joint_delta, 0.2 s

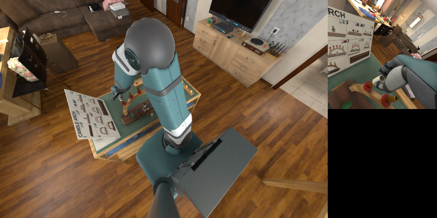R joints -8 13 132 -4 1, 518 84 1017, 2 2 -100, 99 13 3, 12, tips 15 33 124, 24 59 125, 6 60 125. Torso joints 689. Base. Camera -9 131 1624, 38 -31 -87, -63 -77 0

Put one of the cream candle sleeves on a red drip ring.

R500502493514497488t501510497i499494498m501496498 B500500500
